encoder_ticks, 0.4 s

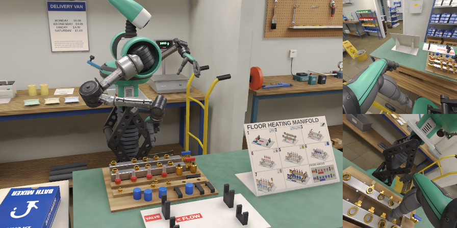R joints -62 9 62 129 87 -112 -119, 5 -397 157, 0 0 -100, 1 100 0, 96, tips 15 -12 123, 23 104 125, 6 106 125, -10 40 67, -22 38 61. L joints 45 46 -37 125 91 -73 24, 336 22 369, -39 -38 -84, -66 75 -3, 96, tips 15 12 123, 21 -106 124, 4 -106 125, -13 -107 122, -28 -104 102. Torso joints 401. Base. Camera -313 -1709 724, 29 90 -31, 95 -30 1
1346,2148,2758,3519,3035,778,699,96,15,-12,123,23,104,125,6,106,125,-10,40,67,-22,38,61,2562,2571,1626,3468,3079,1214,2323,96,15,12,123,21,-106,124,4,-106,125,-13,-107,122,-28,-104,102,401,0,0,2048

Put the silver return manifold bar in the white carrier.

1362,2147,2699,3464,2978,825,649,68,15,7,124,24,89,126,6,86,125,-10,40,66,-21,38,60,2562,2571,1626,3468,3079,1214,2323,96,15,12,123,21,-106,124,4,-106,125,-13,-107,122,-28,-104,102,401,0,0,2048
